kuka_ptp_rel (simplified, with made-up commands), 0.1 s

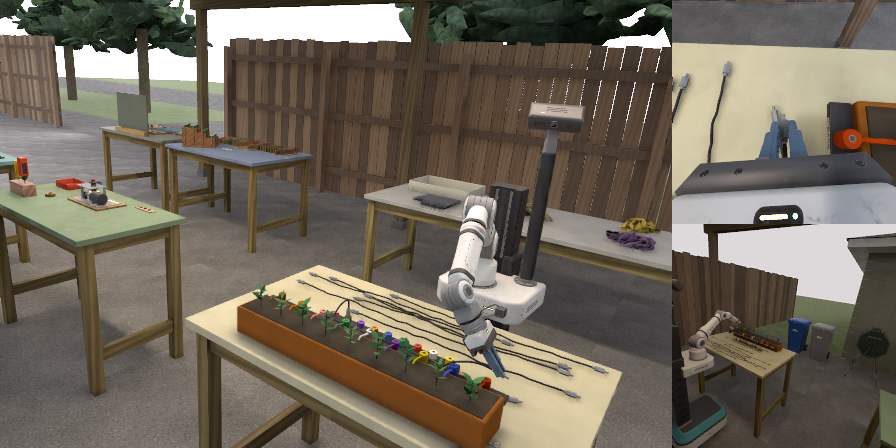R joints -19 54 65 43 62 76, 685 356 92, -11 60 -79, 98 20 1, 12. Torso joints 502. Base. Camera 1868 740 816, -74 -61 -29, -65 76 6

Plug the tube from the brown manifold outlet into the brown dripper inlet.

PTP_REL {A1 1.27, A2 -0.77, A3 -0.24, A4 -3.28, A5 2.00, A6 -0.97}
GRIP(0.1)
